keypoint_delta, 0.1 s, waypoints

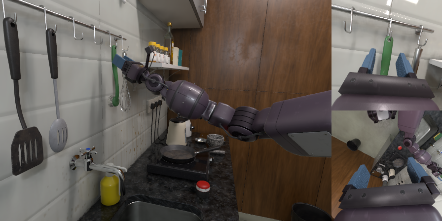R 501 -308 628, 0 100 0, -87 0 -50, 94. L -177 -36 793, -82 -49 29, 33 0 94, 52. Camera 568, 1 20 98, 100 -4 0

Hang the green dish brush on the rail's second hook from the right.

R500500500499499499499499500 L535513459500501501500501501
